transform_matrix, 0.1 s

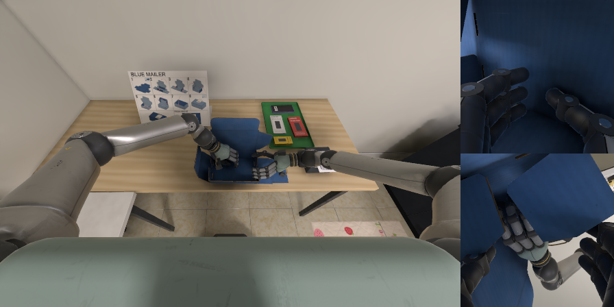R 476 -116 90, 3 97 -24, -97 9 24, 94, tips 0 -56 145, 23 55 147, 0 55 147, -23 55 147. L 517 -8 28, 0 -50 -87, 4 87 -50, 19, tips 0 19 144, 23 -18 146, 0 -18 147, -23 -18 147. Base. Head 0 56. Camera 122 -1 696, 56 0 -83, 0 -100 0
right matrix: -0.251 -0.967 0.029 0.476 -0.224 0.088 0.971 -0.116 -0.942 0.237 -0.239 0.090; gripper: 0.094; thumb: 0.000 -0.056 0.145; index: 0.023 0.055 0.147; middle: 0.000 0.055 0.147; ring: -0.023 0.055 0.147
left matrix: -0.999 0.039 -0.003 0.517 0.035 0.868 -0.496 -0.008 -0.017 -0.496 -0.868 0.028; gripper: 0.019; thumb: 0.000 0.019 0.144; index: 0.023 -0.018 0.146; middle: 0.000 -0.018 0.147; ring: -0.023 -0.018 0.147
base: 0.000 0.000 0.000
head: -0.002 0.977

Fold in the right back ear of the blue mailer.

right matrix: -0.260 -0.965 0.027 0.478 -0.224 0.088 0.971 -0.118 -0.939 0.247 -0.239 0.081; gripper: 0.086; thumb: 0.000 -0.050 0.145; index: 0.023 0.049 0.147; middle: 0.000 0.050 0.147; ring: -0.023 0.050 0.147
left matrix: -0.999 0.035 -0.009 0.515 0.035 0.868 -0.495 -0.007 -0.010 -0.495 -0.869 0.023; gripper: 0.029; thumb: 0.000 0.030 0.147; middle: 0.000 -0.018 0.146; ring: -0.023 -0.017 0.146
